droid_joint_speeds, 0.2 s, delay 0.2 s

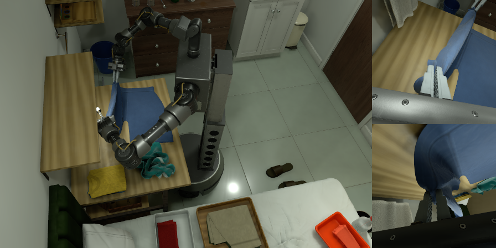R joints 78 43 -110 81 -28 27 56, 583 -214 878, 5 71 -70, -99 15 7, 10. L joints 72 51 -89 108 -36 -3 73, 561 171 954, 30 -64 -70, -90 -43 1, 4. Torso joints 796. Base. Camera 85 1171 2429, -1 -57 -82, -100 -6 5

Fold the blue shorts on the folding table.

[-0.04, -0.10, -0.01, -0.24, 0.00, 0.15, -0.04, 0.95, -0.01, -0.08, 0.01, -0.19, -0.02, 0.14, -0.04, 0.95, 0.000, -0.001, 0.000, 0.01]
